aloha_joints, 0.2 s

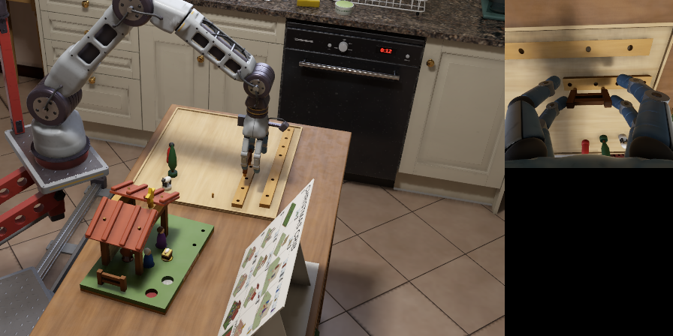R joints 44 33 92 0 55 91, 717 -418 84, 0 0 -100, -71 -70 0, 83, tips 18 -50 147, 18 49 147, -18 42 147, -18 -42 147. Torso joints 383. Base. Camera -266 -1791 1253, 47 66 -58, 83 -55 5
[0.776, 0.575, 1.603, -0.003, 0.962, 1.591, 0.66, 0.018, -0.050, 0.147, 0.018, 0.049, 0.147, -0.018, 0.042, 0.147, -0.018, -0.042, 0.147, 0.383, 0.000, 0.000, 0.000]

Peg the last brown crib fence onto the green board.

[0.875, 0.544, 1.628, -0.003, 0.968, 1.509, 0.66, 0.018, -0.050, 0.147, 0.018, 0.050, 0.147, -0.018, 0.031, 0.146, -0.018, -0.031, 0.146, 0.383, 0.000, 0.000, 0.000]
